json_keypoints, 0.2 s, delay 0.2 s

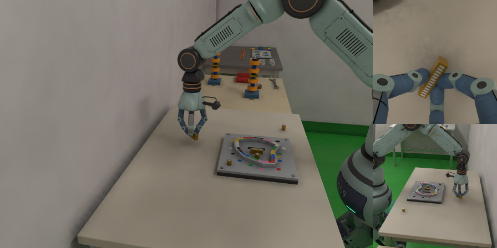R 504 -207 42, 0 0 -100, 91 41 0, 7, tips 0 -16 146, 6 7 143, -7 7 142. Base. Camera 574 731 484, -5 -91 -40, -100 5 0
{"arm": {"points": [504.4, -207.4, 161.6, 491.6, -212.6, 41.7, 516.7, -201.5, 41.6], "thumb": [0.0, -15.7, 145.7], "index": [6.2, 7.2, 142.7], "middle": [-6.7, 7.3, 142.5]}, "base": [0.0, 0.0, 0.000]}

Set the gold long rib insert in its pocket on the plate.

{"arm": {"points": [434.6, -172.7, 190.8, 424.6, -179.9, 71.0, 439.3, -166.4, 70.6], "thumb": [0.0, -3.7, 139.7], "index": [-1.5, -0.8, 137.3], "middle": [0.1, 0.2, 137.1]}, "base": [0.1, 0.0, 0.000]}
